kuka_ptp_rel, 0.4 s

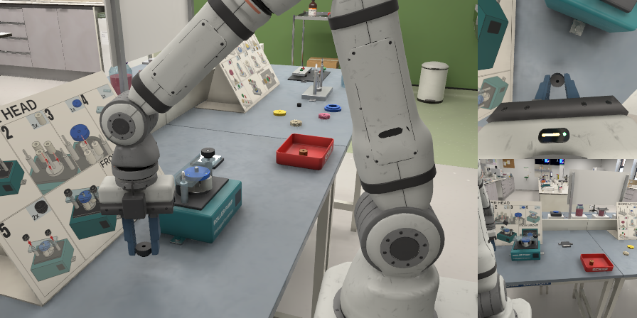R joints -11 10 124 0 47 81, 452 74 49, 0 0 -100, -94 -33 0, 27. Torso joints 391. Camera 103 647 484, 28 -88 -39, -95 -30 -1

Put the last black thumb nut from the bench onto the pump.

PTP_REL {A1 3.90, A2 -6.22, A3 -3.65, A4 -0.45, A5 9.53, A6 -46.73}
GRIP(0.0)
